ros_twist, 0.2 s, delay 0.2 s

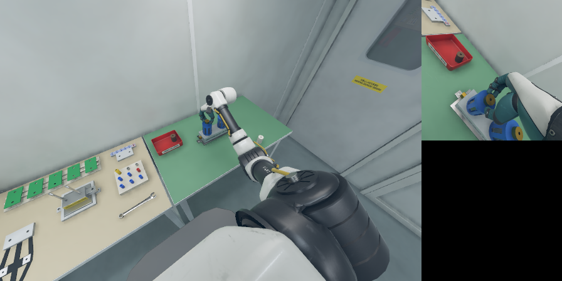R 569 -374 148, 0 0 -100, 96 28 0, 29, tips 13 26 123, 25 69 125, 5 69 125, -10 42 57, -22 41 52. Base. Head -34 50. Camera 55 -49 701, 53 -36 -77, -56 -83 0

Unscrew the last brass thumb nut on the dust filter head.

twist: {linear: {x: -0.001, y: 0.000, z: 0.000}, angular: {x: -0.01, y: 0.01, z: -2.13}}
gripper: {position: 0.032}
thumb: {thumb_x: 0.006, thumb_y: -0.006, thumb_z: 0.005}
index: {index_x: -0.005, index_y: 0.005, index_z: 0.005}
middle: {middle_x: 0.000, middle_y: 0.000, middle_z: 0.000}
ring: {ring_x: 0.000, ring_y: -0.005, ring_z: 0.001}
little: {little_x: 0.000, little_y: 0.000, little_z: 0.000}
cmd_vel: {linear: {x: 0.000, y: 0.000}, angular: {z: 0.00}}
head: {pan: 0.00, tilt: 0.00}
